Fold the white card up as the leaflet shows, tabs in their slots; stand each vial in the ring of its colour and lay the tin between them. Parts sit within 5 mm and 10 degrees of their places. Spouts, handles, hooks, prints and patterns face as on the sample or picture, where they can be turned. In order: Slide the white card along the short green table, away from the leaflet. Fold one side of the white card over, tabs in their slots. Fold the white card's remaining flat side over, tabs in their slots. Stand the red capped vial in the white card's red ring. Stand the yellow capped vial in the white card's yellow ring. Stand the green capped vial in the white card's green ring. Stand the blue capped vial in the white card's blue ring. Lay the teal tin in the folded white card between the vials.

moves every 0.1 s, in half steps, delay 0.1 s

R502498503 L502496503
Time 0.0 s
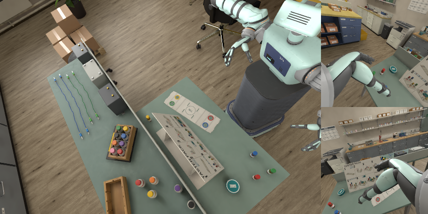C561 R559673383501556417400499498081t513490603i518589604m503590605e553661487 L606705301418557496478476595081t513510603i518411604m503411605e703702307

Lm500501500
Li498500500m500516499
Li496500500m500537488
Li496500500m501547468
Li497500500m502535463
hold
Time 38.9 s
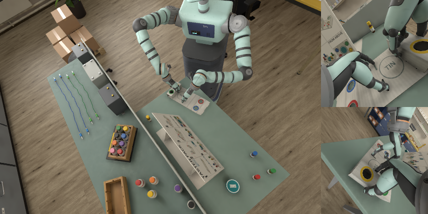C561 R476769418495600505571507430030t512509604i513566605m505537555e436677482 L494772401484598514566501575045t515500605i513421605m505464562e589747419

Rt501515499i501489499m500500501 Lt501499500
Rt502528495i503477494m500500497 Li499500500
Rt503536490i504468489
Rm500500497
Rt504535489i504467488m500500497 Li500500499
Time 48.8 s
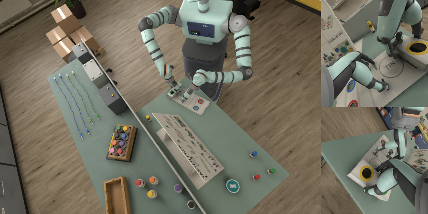C561 R476769417481597515570524433030t513510605i513568605m505536562e446674477 L494772400484598513566501575046t516500604i513420605m505464562e589746420

hold
Li500506502
hold
R498502501
R497502502
Li500506500
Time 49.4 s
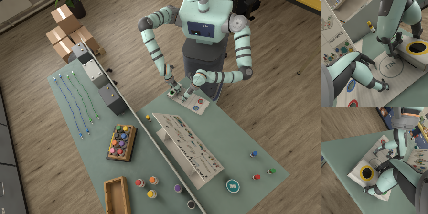C561 R476769417481597515570524433029t513510605i513568605m505537563e446674477 L494772401483598513566501575045t516500604i513420606m505464562e589747420

R498504504
hold
Rt500503499m499501501
hold
hold
R498504504t500502500
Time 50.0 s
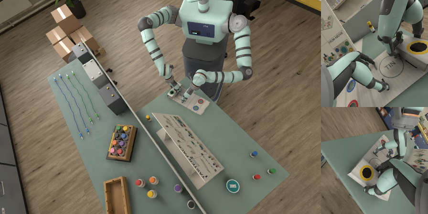C561 R476769417481597514570524432029t513511604i513568605m505537562e445674477 L494772400483598513566501575046t516500604i513420605m505464562e589747420

Lt498500500
R498506504m500500502
R498510504
R498514504
R498516504
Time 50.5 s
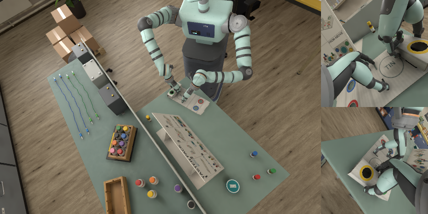C561 R475769417481597514570523432029t513511604i513568605m505537562e445674477 L494772400483598513566501575046t516500604i513420605m505464562e589747420

Rm501500503
hold
hold
Rm500501504
hold
R497510502m499501505
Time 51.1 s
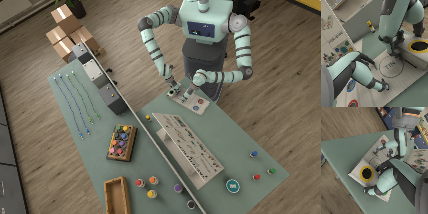C561 R476769418481597514570523432030t512510604i513568605m506536561e445674477 L494772401483598513566501575045t516500604i513420605m505464562e589747420

R498502501t500504500
R501498502m499502505
R503496500
R503496500
R503498498
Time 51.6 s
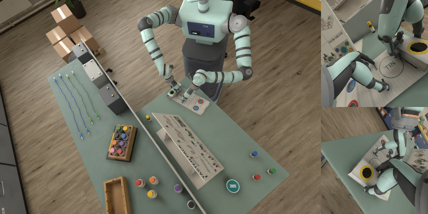C561 R476768418481597515570524433029t512511604i513568605m505537565e445674477 L494772400483598513566501575046t516501604i513421605m505464562e589747420

R503498498
hold
Rm500500499
hold
Rm500500498 Lt498499500
hold
R500496503t501502501m500499498
hold
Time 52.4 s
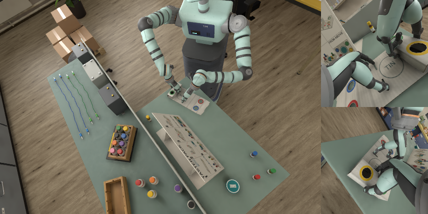C561 R476768417481597515570524433030t512511604i513568605m505538564e446674477 L494772400483598513566501575046t516501604i513421605m505464562e589747420

R497498502t501502500
hold
hold
hold
R500500503i500498500 Lt499498500
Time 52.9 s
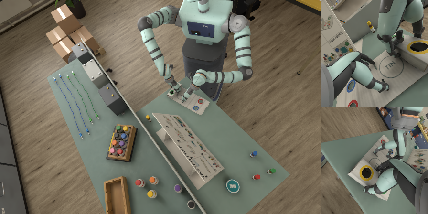C561 R476768418481597515570524433029t513511605i513569605m505537563e445673477 L494772400483598513566501575046t516500604i513421605m505464562e589747420

R498500504
R498500501t500501500
R498502501
R500504500i500498500 Lt499498501
R500506500
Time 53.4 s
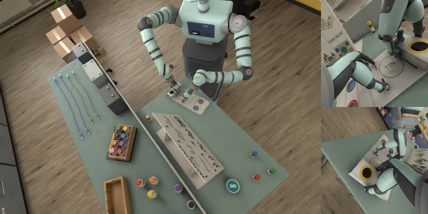C561 R475768418481597515570524433029t513511605i513569605m505537563e445673477 L494773400483598513566501575046t516500604i513420605m505464562e589747420

Rt500500499
Li499506500
Rm501500501
Ri500498500
Li499506501
Rt500502500m500501502
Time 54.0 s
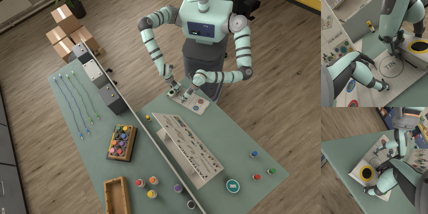C561 R475769418481597515570524433030t513510604i513568605m506536561e445674477 L494772401484598514566500575045t516500605i513420605m505464562e589746420

hold
Ri500499500m499501503 Lt498499500i500505501
Rt500503501
hold
Ri500500499
Rt500504500
hold
Li501504501
hold
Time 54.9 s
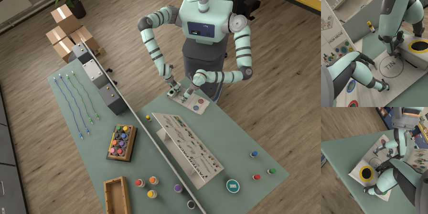C561 R475769418481597515570524433030t513510605i513568605m505537563e445674477 L494772401483598513566501575045t516500605i512421605m505464562e589747420

Ri500500501 Lt498499500
Rt500504500 Lt498499499
Rm500500501
Rt500504499
R500500500
R500496500502498499500 Lt499499500
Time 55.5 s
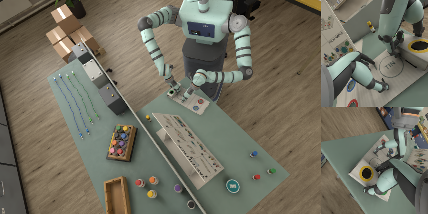C561 R475769418481597515570524433030t513510605i513568605m505537563e445674477 L494773401483598513566501575046t516500604i513420606m505464562e589747420

Rt500504500
R502498499m501499500
R503500500 Lt499498501i500504500
hold
R500502500
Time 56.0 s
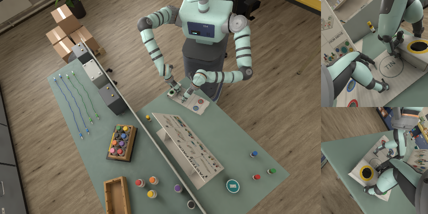C561 R476769418482597515571524433029t513511604i512569606m506536563e445674477 L494773400483598513566501575046t516500604i513421606m505464562e589747420

R500504500m500500499
hold
Rt501503500 Lt499498500
Li499505501
Ri501498500m499500500
R498504501
R500506503500502500500i500498499
R500510503
R498514504t500503500
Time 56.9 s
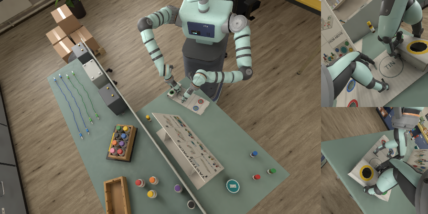C561 R476769417482597514570523433029t513511605i513568605m505536562e445674477 L494772401483598513566501575046t516500604i513420605m505464562e589747420

R498516504
Rm500500502
Ri500501501
Lt500498501
Li500506501
Rt500502500i500496500 L500504500
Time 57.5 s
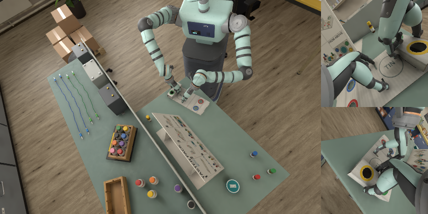C561 R476770417482597514570523432030t513510605i513568605m505536561e445675477 L494772401484598514566501575045t516500604i513420605m505464562e589747420

R502506503t500501500i500495500m500500502 L501474502
R505500504i500498500 L504434502t499499500
R505498504t500508499i501495499m500501501 L505404504500500500500t498502500i500499500
Rt500515498i501489498m500501498 L504392509t497499499i500499499
Rt501519497i502484497m500500497 L509388518498502501500t498493499i500504499
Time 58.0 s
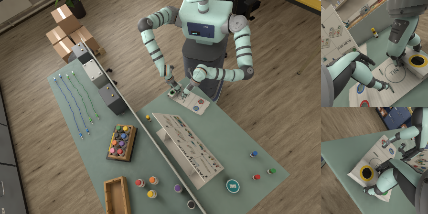C561 R477769417482597515570523433028t513510604i513565605m505536561e446674477 L494758401484598514566500575042t515499605i513424606m505464562e588740416

R501492504m500500497 L512390526497502502500t499490499i500509499
R500466503t501518497i502483497m500500497 L511396532495504504500t499489500i500511500
R501444502501496502500 L512396536495504504500t499489500i500512500
R507446502500484500500m500500497 L515396539495504504500t500490500i500511500
R513458500499472498500 L517398539494506505500t500491500i500505500
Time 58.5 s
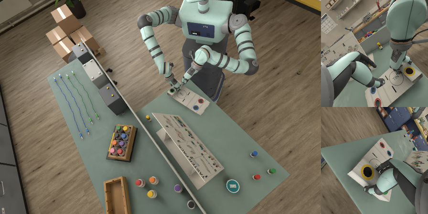C561 R477762417481597514572524435026t513512604i513564605m505537557e446670479 L498728408481598510568505573022t512485604i513438605m505464562e588720411

R514474499500464500500 L524400535492508509500t500498500i500504500e510448497
R514488499500460500500m500500498 L538404527491512514500t500498500e528468501
R516496498499460498500 L562420516485518524500i500504500e562504506
R516500498499460498500 L584440504478522534500t501493499i501509498m500500498e588548513
R517504499500462500500 L596466490476526538500t500499500i500502500m500499500e598594526
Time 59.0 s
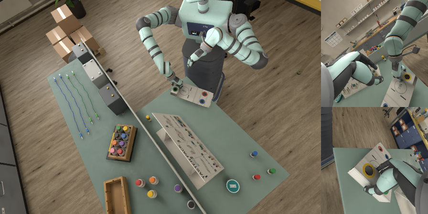C561 R481757416478597505592523468025t513512604i513564605m505537553e443675478 L511702415463593500574529560011t513478604i513446605m505464562e602712412

R516512498500466500500 L598486481476528541500i500498500m500500501e593626543
R510532500499474498500 L599498475474528542500t499502501m500500501e573646560
R504544502499486498500 L599504472474526542500e543650570
R500528503500494500500 L598508471474526542500e514640575
L598516471476526541500e491624574
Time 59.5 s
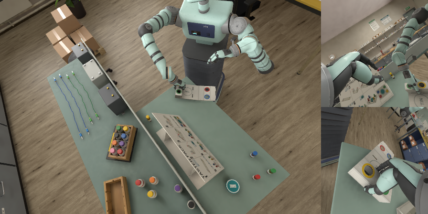C561 R484765415478597500597522487026t513512604i513564605m505537553e443682475 L535699409432573495568566532012t512479605i513444605m505463562e618741424

L597534472476524541500e476610574
L588556473478522537500e467596573
L567580479485518529500e468578570
L546598488489514521500e472564569
R500500503 L529606495494508512500e478554567
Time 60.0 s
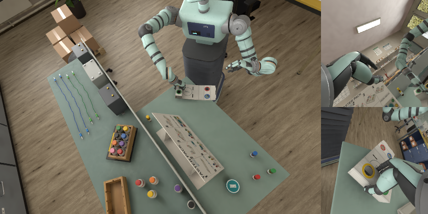C561 R484765415478598500597522487026t513512604i513564605m505537553e443682474 L557713403411545500545589504012t512479605i513444605m505463562e613769444

L517608499498504507500e482544562
L511610502498504504500e484534558
L508608501500504503500e486526551
L508608501500504503500e487520542
L511606502500504503500e490516533
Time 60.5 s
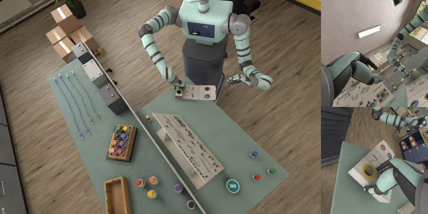C561 R484765415478598500597522487026t513512604i513564605m505537553e443682474 L562744402407537503538593500012t512479605i513444605m505463562e607781461

L510604503500504503500
L500600503500504503500
L474582502500502503500
L455558504
L468528504
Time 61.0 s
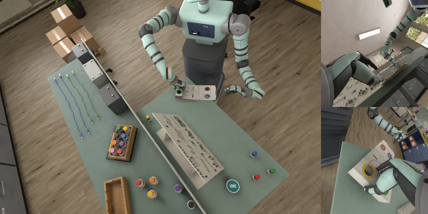C561 R484765415478598500597522487026t513512604i513564605m505537553e443683474 L559770402406533505533594499012t512479605i513444605m505463562e603785468

hold
L500496503
hold
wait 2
R497498502 L497496502
hold
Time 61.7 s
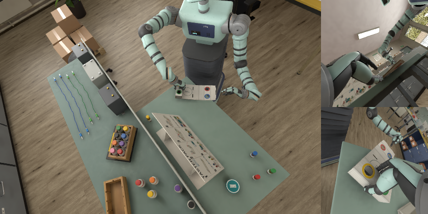C561 R484765415478598500597522487026t513512604i513564605m505537553e443683474 L557773403406534505534594499012t512479605i513444605m505463562e600785469

R498496504t502517497m500501500
hold
hold
R500500503500500500500 L498498501
R498504501500496493500t502521496i501482495 L490502503
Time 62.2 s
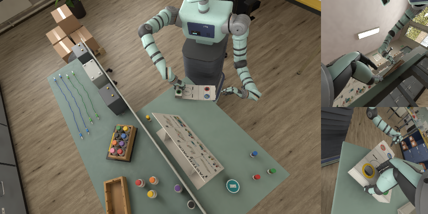C561 R483765415478598500597522487026t514512604i513564605m505537553e443682474 L556773403406534505534594499012t512479605i513444605m505463562e600785469

R497510502499490486500i502481495 L481506505
R497514502498488484500 L477508503
R498514501498490487500t501522496i502481496 L478506504
R498518501498494491500 L488502504
R500520503 L497498502
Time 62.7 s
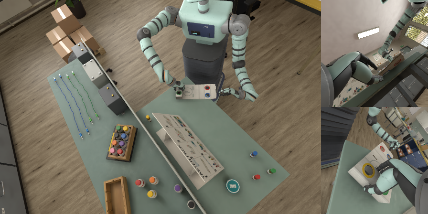C561 R483769415490600498599510495026t514512605i513563605m505538553e438691474 L551775403406534505534594499012t512479605i513444605m505463562e597786470

hold
R500504503
hold
hold
L497494492500504500500
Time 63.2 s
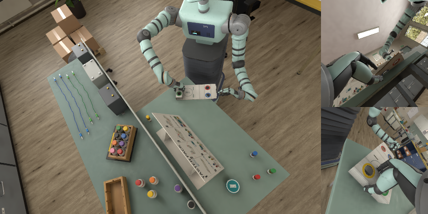C561 R483770415492600497600508496026t514512605i512563605m505538553e438692474 L551775403406534505534594499012t512479605i513444605m505463562e597786470

L492492483500508500500t500497499i499502500e496492468
L480496490t501494499i500502500e483494478
Rt500522495 L466496501t501486496i501510497m500500498
L464496505t500498500i500502500m500499500
L468496504t500492498i501509498m500500499
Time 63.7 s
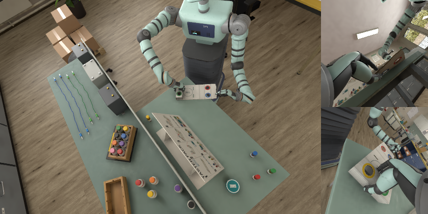C561 R483770415492600497600508496026t514512605i512563605m505538553e438692474 L546774401406534508534594498001t513470603i513450604m505463561e594785466

L475496504t499506502i499496502m500500501
L480498503t500502501i500498501
L487498502t500500501i500501501
Lt500496500
Rt499521495 Lt500496500i500505500
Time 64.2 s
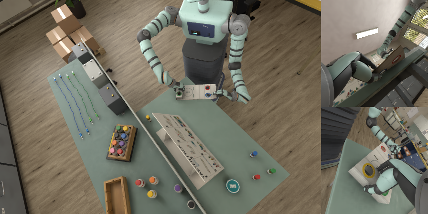C561 R483770415492600497600508496026t514512605i512563605m505538553e438692474 L540775402406534508534594498001t513471604i513450605m505463562e589785467

Lt500496500i500505500
Lt500497500i501505500
L498496501499500498500t500500499i500502500
L500494503499500488500t501488495i502513494m500500499
L502492503497500477500t503476489i505523487m500500497e538498494
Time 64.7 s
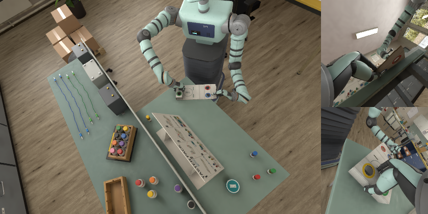C561 R483770415492600497600508495026t514512604i512563605m505538553e438692474 L540774402407536508535593497000t513469604i514455606m505463562e589785467

L500490503497500462500t504469483i506529481e562492486
L497486502495500454500i506528482m500500497e559488478
L497486502496500448500m500500497e547482469
L494486502496500442500e541476459
L488486501494500439500m500500497e537468447
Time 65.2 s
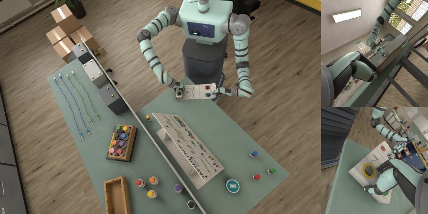C561 R484770415492600497600508495026t514512604i512563605m505538553e438692474 L540773402429570507569572494000t513466603i514456605m505463558e602783463

L488488501493500435500e534460436
L487490502493500435500e527452427
L484490502494500436500m500500498e519442420
Rt499521495i503481495 L484492502494500436500e509432416
L482494503493500438500e496426415
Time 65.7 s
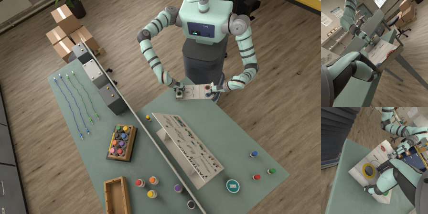C561 R484770415492600497600508495026t514512604i512563605m505538553e438692474 L538771402482598502598519492000t513466604i514456605m505463555e611771445

L482496503494500436500m500499498e481422416
L482498503496500438500e465418421
L482500503495500441500e454420432
L484502505495500441500e444424442
L485504504495502444500e435430451
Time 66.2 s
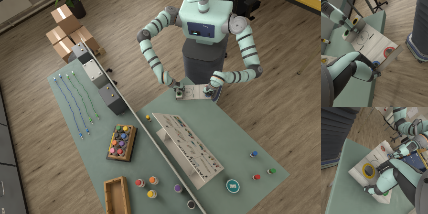C561 R484770415492600497600508495026t513512604i513563605m505538553e438692474 L536771402540592497591460492000t513466604i514456605m505462553e605749423

L487504502496502448500e431436462
L490504503496500452500e434446472
L490502503495500461500
L492482503497500477500
L492460503
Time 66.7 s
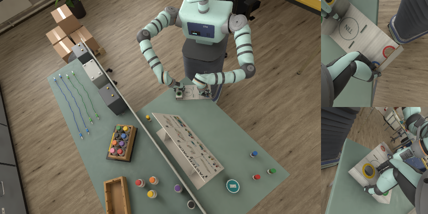C561 R483770415492600497600508495026t513512604i513563605m505538553e438692474 L534771403576565494565424494000t513466604i514457604m505462552e588732413

L490456503e488452491
L487460502
L481460505
L475460504
L471462505499500506500
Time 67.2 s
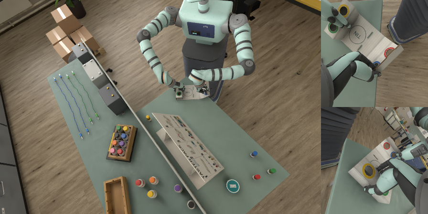C561 R483770415492600497600508495026t513512604i513563605m505538553e438692475 L530760403576564494564423495000t513466604i514457605m505462552e584720411

L468464504501500512500
L464470505502500516500
L459478506501500517500
L456484505502500519500
L459486506503502523500e482528506
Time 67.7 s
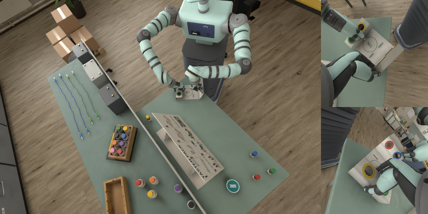C561 R483770415492600497600508495026t513512604i513563605m505538553e438692475 L519754404567574495573432494000t513465603i514456605m505462552e578717411

L464488505502500526500e489536506
L470494503502500526500
L471498505501500522500
L474500505502500519500
L484500505t504474485i506529481
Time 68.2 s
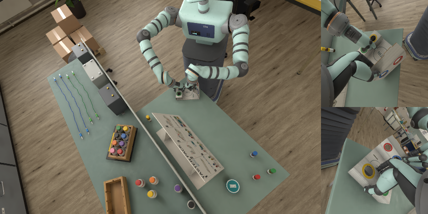C561 R483770415492600497600508495026t513511604i513562605m505537552e438692475 L509753404550587496586450493000t513464603i514456605m505462552e576724412

hold
hold
hold
L511492502498500491500
L523492500498500481500
L527494499498500474500
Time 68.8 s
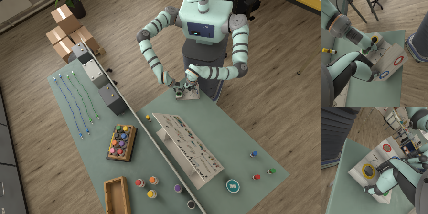C561 R483770415492600497600508495026t513511604i513562605m505537552e438692475 L509753405549587496587450493000t513464603i514456605m505462552e576725413

L527498499498500471500
L517500499497500477500
L506502501499500486500
L500504500500500490500
L503508500498500491500
